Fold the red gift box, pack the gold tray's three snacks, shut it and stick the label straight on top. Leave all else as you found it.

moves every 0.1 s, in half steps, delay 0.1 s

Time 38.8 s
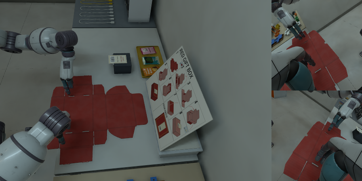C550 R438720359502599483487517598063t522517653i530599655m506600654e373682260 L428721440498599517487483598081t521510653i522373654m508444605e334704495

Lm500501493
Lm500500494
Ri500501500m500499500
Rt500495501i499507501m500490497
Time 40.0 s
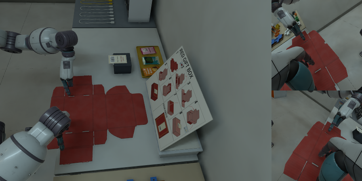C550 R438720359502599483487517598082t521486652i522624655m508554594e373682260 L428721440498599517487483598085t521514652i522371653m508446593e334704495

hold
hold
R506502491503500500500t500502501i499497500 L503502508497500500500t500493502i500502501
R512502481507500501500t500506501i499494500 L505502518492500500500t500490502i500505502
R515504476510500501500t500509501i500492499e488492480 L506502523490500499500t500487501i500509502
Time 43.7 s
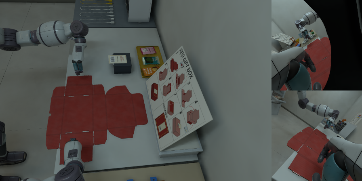C550 R456724334498598521485479597019t524531633i525586635m508554593e364682252 L437724463503598479485521597020t524470633i525414635m508446593e329703500

Le497492511
Le495474537
Le492460557
L499500501e493452560
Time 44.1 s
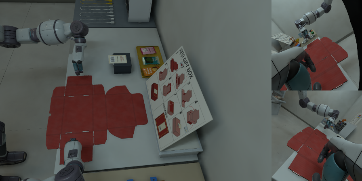C550 R456724334498598521485479597019t524531633i525586635m508554593e364682252 L437724463503598480485521597020t524470633i525414635m508446593e328698507

Le492450557
R500498500 Le495448554
Le498448551
L499500501e499448547
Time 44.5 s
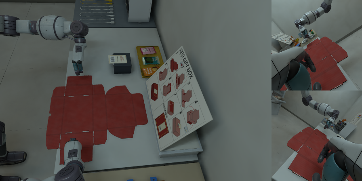C550 R456724334497598521485479597019t524531633i525586635m508554593e364682252 L437724463503598480485520597020t524470633i525414635m508446593e327687518

Le501446542
Le505446538
L501500501e506448534
R500502500 Le503466523
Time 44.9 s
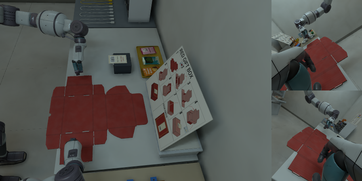C550 R456724334498598521485479597019t524531633i525586635m508554593e364682252 L437724463503598480486520597020t524470633i525414635m508446593e328678525

hold
hold
hold
R497528503 L499528501
R494554506 L499556504
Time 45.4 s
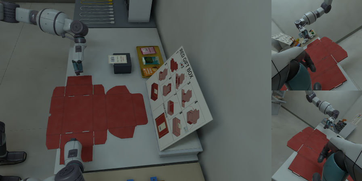C550 R456724334498598521485479597019t524531633i525586635m508554593e364682253 L437724463503598479486521597020t524470633i525414635m508446593e328674527

R494558506 L500558503
R500540503500500500500 L503540500
R499534501 L500534500
R499528501e500504503 L499528499
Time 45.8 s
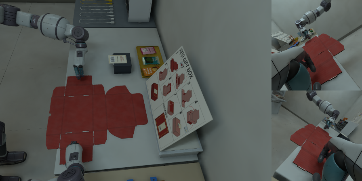C550 R455736335497598521485479597019t524531633i525586635m508554593e363686255 L437736464503598479486521597020t524470633i525414635m508446593e328679525

R500516500 L500514500
hold
L501512499t500501501
Rt501498502
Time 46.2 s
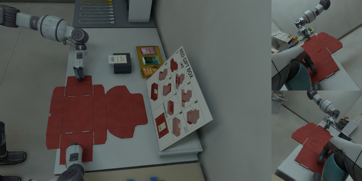C550 R455737335498598520485480597018t524532632i525586635m508554593e363685255 L437737464503598480486520597019t524469632i525414635m508446593e328679524

L500510497t501501502
R499508507 L503506491
R499504513t501497503 L503504486t501502502
R499504516 L503504483
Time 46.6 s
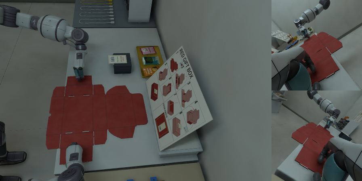C550 R455737335498598519485481597019t524531632i525586635m508554593e364686255 L437737464503598480485520597019t524469633i525414635m508446593e328679525

R500506514 L503504486
R499506513 L504504487t500501502
R499508516 L504506484
R497510517 L503508483t500499500
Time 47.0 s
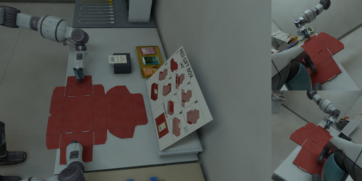C550 R455736337498598520486480597022t525528634i525586635m508554593e364686255 L437737462503598480485520597022t525472634i525414635m508446593e329679524

R498510520t500502500 L502510480t499497499e506502497
Rt499503499 Lt499495499
R497512517t499505498 Lt499494498
Rt499507498 Lt499492498
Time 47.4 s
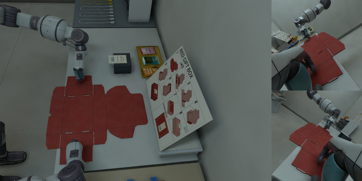C550 R455736338498598519486481597025t525525635i525586635m508554593e364686256 L437736461503598481485520597025t525475635i525414635m508446593e329678524

Rt499508498 Lt499491498
Rt499509497 Lt499490497
R499506510t499510497 L501506490t499489497
R499502507t499511497 L501500493t499488497
R500498508500498500500t500511497 L503498491500502500500t499488497
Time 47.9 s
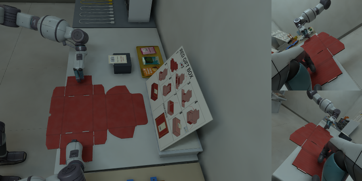C550 R455736338497598520486480597024t524526634i525586635m508554593e364686255 L437737461503598480485520597024t524474634i525414635m508446593e329678525

R499496510497498500500t500512496 L501494490504502501500t500487496
R499492510494500500500t500512496 L500490489506500503500
R497490511493500499500t500513496 L501490487507500501500t501487496
R497488514491500497500t500513496 L501490484510500501500
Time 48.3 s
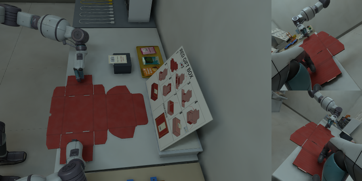C550 R455735337498599516486484598023t524527634i525586635m508554593e364685255 L437735461502599484485516598023t523473634i525414635m508446593e330677525

R497488517489498497500 L501488484513502501500
R498486520484498499500 L501484482514502503500
R496484521480500498500 L502484477518500504500
R496480527476500496500 L502482472524502504500t502488497
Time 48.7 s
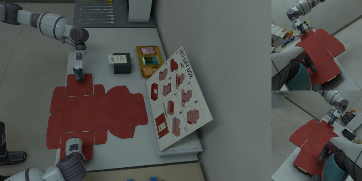C550 R455732338500600505485495599022t523527634i525586635m508554593e367683254 L438732461501600495485505599023t523473634i525414635m508446593e332675526

R493480533472498498500t501512497 L504480467528502505500
R494480538469498498500 L504480462531502505500t502488497
R494484544467498496500 L505484457534502505500
R492490548467498496500 L505490455534500505500
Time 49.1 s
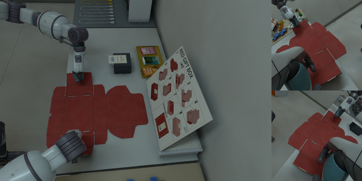C550 R454726342503598482486518597022t523527634i525586635m508554593e373679257 L438727457497598518485482597023t523473634i525414635m508446593e340671524

R494496547467498496500t502512497 L506496453533500507500
R494502544469498498500 L505502455530502507500
R496506533477500498500 L505506466523502505500
R501506496500500500500 L499504507500500500500
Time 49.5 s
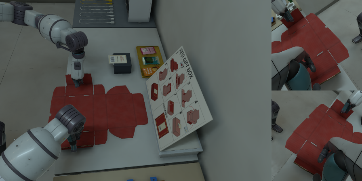C550 R453723349507590458487543589020t523530632i525586635m508554593e384676267 L439723449494590542487457589020t523470632i525414635m508446593e354668516

R506504453524500504500 L494500547476500496500t503490499
R506496442535500506500t502507500 L490496560463500495500e430490552
R506486450538500506500t502504500 L491486550460500495500t502497500
R508480457538500506500t500495501 L495480543462498496500t499506501
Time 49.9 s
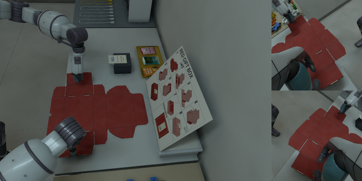C550 R455721341504598479485522596011t526539632i525586635m508554593e376676257 L438722458497598521486478597011t526461631i525414635m508446593e342667525

R505486463535500506500t499492501 L494486535465498496500t499508502
R504492479521500504500t499493501 L498492523479500496500
Rt499496501 L500498508493500499500t499504501
hold
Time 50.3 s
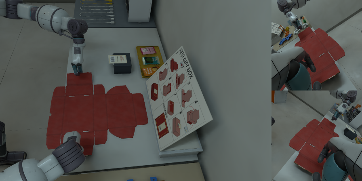C550 R455719336501600495485505599018t525532633i525586635m508554593e371676252 L437720462499600505485495599018t525468633i525414635m508446593e335667529

hold
hold
hold
Lt500501501i500499502
Lt500507509i499490512m499499513
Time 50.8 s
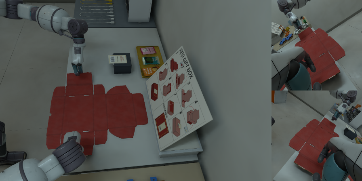C550 R455719336501600495485505599019t524531633i525586635m508554593e371676252 L437720462499600505485495599019t524470633i525414635m508446593e335667529

Lt501519518i501474519m498485538
Lt502536517i502465515m497450556
Lt500535509i505470506m498435546
Lt498523501i504486500m499447521
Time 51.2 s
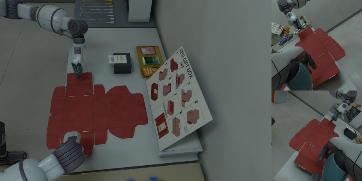C550 R455719336501600495485505599019t524531633i525586635m508554593e371676252 L437720462499600505485495599060t525489651i526387654m506430633e335667529

Lt496509499i503494499m500469503
Lt497504499m500485499
hold
hold
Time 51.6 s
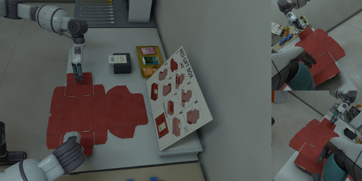C550 R455719336501600495485505599019t524531633i525586635m508554593e371676252 L437720462499600505485495599119t522513652i530371654m505372655e335667529

hold
hold
R462486513510522498500t500496500i500504500 L514484483503500500500t500492501i500507501m501504500
R426472528520544497500t500493501i499507501e411500431 L526468467504498501500t500488501i500510501m501507500
R409466531524552495500t497490506i498509506 L530458457506498500500t500486501i500512501m500510500
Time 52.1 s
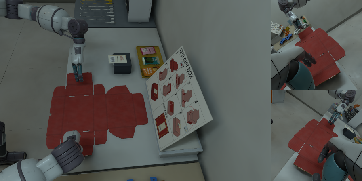C550 R452718338501600497491503600020t524530633i525587635m508554593e368676250 L438719462499600506485494599119t522512652i530372654m506371654e337667528

R412468537525552494500t497491511i498507510 L529460458507498501500t500488500i500510500m500511500
R417478551525552494500t496494509 L535466458507498501500t500489500i500510500m500511500
R425488564525550491500t499496505i498504505 L536472460504498501500t500494500i500509500m500511500
R433498572521548487500t499499501 L538482461504498501500t500495500i500504500m500505500
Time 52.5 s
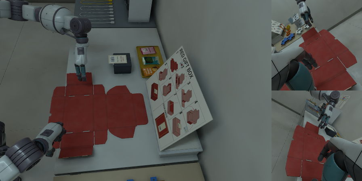C550 R434712347507599513530486594037t521519643i523597644m508554593e346675236 L445710452498599510483490598089t522495653i530387655m506384654e347666522

R442502577518544487500t499500501i499502501e421578530 L538490461504498501500i500503500m500505500
R448506580517542486500t501499501e418612565 L536502463503498500500t500496500m500501500
R453508577514540486500e410626591 L535512467t499500500i500499500
R455508576512540484500e413614599 L533518468501500499500i500501500m500502500
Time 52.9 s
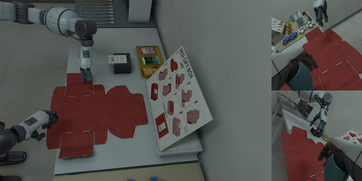C550 R422712364521595522557470576039t520518645i522599646m508554593e330690241 L453708444497599513482487597078t522490653i530393655m506391654e357666515

R456508577512540484500e420596600 L533520471t500501500
R455510579512542484500e420586606 L531528471501500499500i500501500
R458516579512540484500e417578612 L531530471
R462524577512538484500e416566613 L532528473
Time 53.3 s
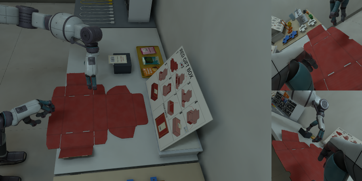C550 R413714380537590522573457553040t522517645i522599646m508554593e312712263 L461713437497599513482486597077t521491653i530393655m506393654e364668508

R466538573511538483500e403556620 L531532474
R473556571510538479500e375546638 L535532470
R479578568508534477500e371530637 L531530474
R487590562505530477500e403516612 L517516486
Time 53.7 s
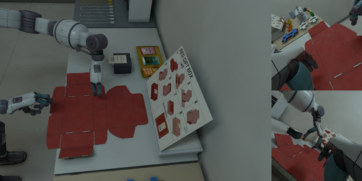C550 R407721395554583517578444526040t522517645i522599646m508554593e291725289 L468720431496599513482486597077t521491653i530393655m506393654e370670500

R499580550502522480500e463510570
R525546529503510489500e515510534
R551514510e541512518
R561502503500500500500e554510510
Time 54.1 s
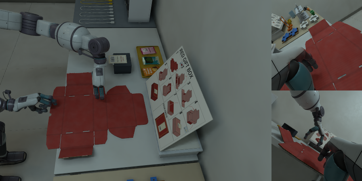C550 R408736405566574510573433512040t522516645i522599646m508554593e281728306 L470722430497599513482486597077t521491653i530393655m506393654e372671497

R550502503e559506496
R524500501e539502491
R506500500e514500494
Re501500499
